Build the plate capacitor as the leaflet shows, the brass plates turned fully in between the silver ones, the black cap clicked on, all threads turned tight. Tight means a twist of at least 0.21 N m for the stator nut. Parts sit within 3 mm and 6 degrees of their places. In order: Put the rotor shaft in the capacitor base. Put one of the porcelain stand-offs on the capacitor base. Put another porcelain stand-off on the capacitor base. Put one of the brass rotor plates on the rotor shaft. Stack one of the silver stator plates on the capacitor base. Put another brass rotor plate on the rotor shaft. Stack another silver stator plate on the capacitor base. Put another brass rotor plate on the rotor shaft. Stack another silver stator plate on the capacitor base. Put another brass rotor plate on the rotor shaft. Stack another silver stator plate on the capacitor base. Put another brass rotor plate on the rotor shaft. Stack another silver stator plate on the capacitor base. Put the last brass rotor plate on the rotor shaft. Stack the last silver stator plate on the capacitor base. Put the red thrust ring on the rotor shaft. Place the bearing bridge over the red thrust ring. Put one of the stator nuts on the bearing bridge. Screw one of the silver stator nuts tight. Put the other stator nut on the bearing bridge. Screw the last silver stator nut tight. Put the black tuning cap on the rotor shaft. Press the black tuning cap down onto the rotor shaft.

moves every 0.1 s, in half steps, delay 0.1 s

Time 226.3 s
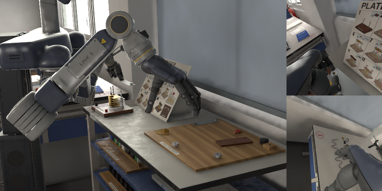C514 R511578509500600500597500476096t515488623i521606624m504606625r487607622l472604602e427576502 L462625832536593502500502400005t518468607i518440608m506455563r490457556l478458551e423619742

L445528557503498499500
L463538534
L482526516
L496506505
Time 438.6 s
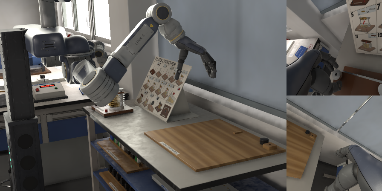C514 R536578610500600500599500514096t515488623i521606624m504606625r487607622l472604602e461576572 L449633845500600500473500404033t515477624i524430625m506429626r490460566l478461560e366560808

L498500499499400502500
L496500498499400502500e601504518
L496500498499400502500e600502511
L497498497499418502500
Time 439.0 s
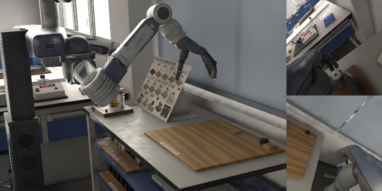C514 R536578610500600500599500514096t515488623i521606624m504606625r487607622l472604602e461576572 L449633845501600500546500411033t515477624i524430625m506429626r490460566l478461560e386562813

L500498496497458501500
hold
hold
L496500498
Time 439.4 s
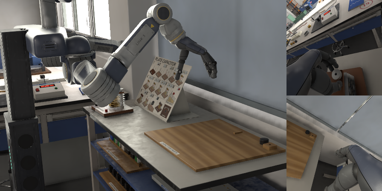C514 R536578610500600500599500514096t515488623i521606624m504606625r487607622l472604602e461576572 L450633845500600500575500434033t515477624i524430625m506429626r490460566l478461560e395564813

hold
hold
L497502501
hold
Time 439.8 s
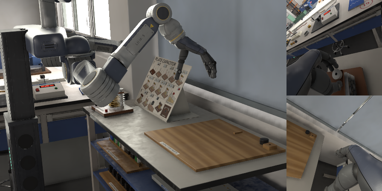C514 R536578610500600500599500514096t515488623i521606624m504606625r487607622l472604602e461576572 L449633845500600500575500434033t515477624i524430625m506429626r490460566l478461560e395564813

hold
L498498499
hold
Lt500495500i499505500m500506500
L498498499500504500500
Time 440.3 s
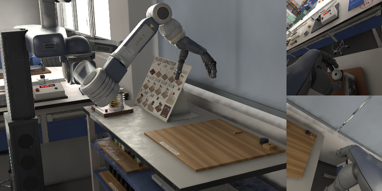C514 R536578610500600500599500514096t515488623i521606624m504606625r487607622l472604602e461576572 L449633845500600500575500434033t515477624i524430625m506429626r490460566l478461560e395564813

L498498499500506500500i500505500m500506500
L498500499500506500500t500496500i500499500m500501499
L498500499500508500500t500496500i500499500
L498498499500508500500t500496499i499503499m500504499r500500499l501500499
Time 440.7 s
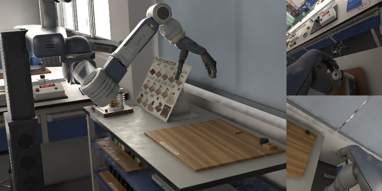C514 R536578610500600500599500514096t515488623i521606624m504606625r487607622l472604602e461576572 L449633845500600500573500431024t515473624i524433626m506434626r490460566l478461560e394564813

L498498499500514500500t501492497i499507498m500507498r500500497l501500497
L498500499500526500500t500494498i500505499m500506498
L498498499501548498500t500493498i500505499m500506498r500500497l501500497e465484496
L497498501501576498500t500491498r500500497l501500498
